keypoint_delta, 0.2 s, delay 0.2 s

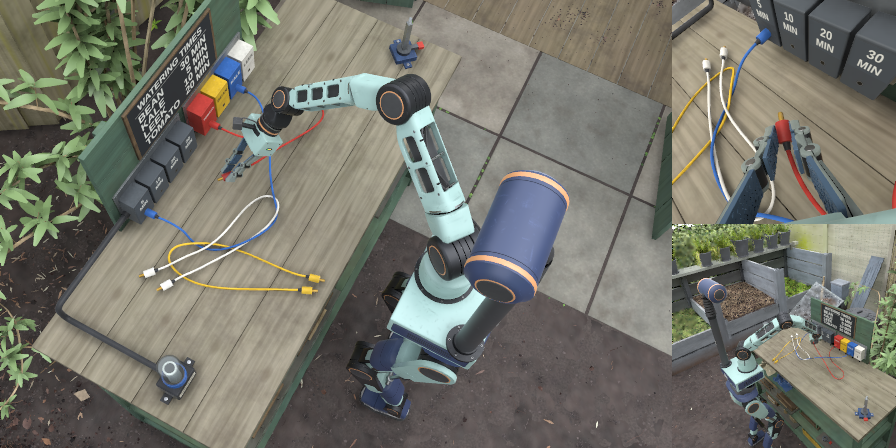R -187 1660 926, -55 78 -29, -46 0 89, 18. Base. Camera 1777, 5 90 42, 100 -6 0

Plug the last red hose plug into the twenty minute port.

R470497451466501584502501556 B500500500
